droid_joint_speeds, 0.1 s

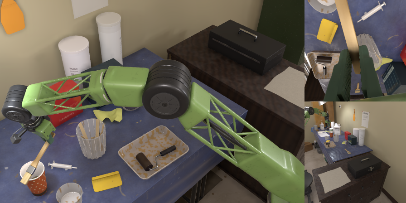R joints -5 45 64 -14 76 -64, 1010 22 1025, -8 -25 -97, 95 -30 0, 14. Torso joints 539. Base. Camera 459 747 1974, 17 -72 -67, -97 -23 0

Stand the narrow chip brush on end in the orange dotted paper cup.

[-0.12, 0.20, -0.50, -0.60, 0.52, -0.11, 1.00, 0.000, 0.000, 0.000, 0.00]
